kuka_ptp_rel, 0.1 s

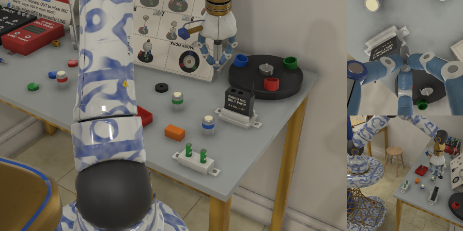R joints -31 40 -49 84 37 63 -42, 615 4 960, 16 3 -99, 94 29 16, 9, tips 0 -12 146, 11 6 146, -12 7 146. Torso joints 485. Base. Camera -333 -242 1507, 75 29 -59, 35 -94 -1

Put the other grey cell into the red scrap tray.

PTP_REL {A1 -4.62, A2 -2.05, A3 -0.32, A4 4.40, A5 -0.58, A6 -4.23, A7 2.23}
GRIP(0.0)
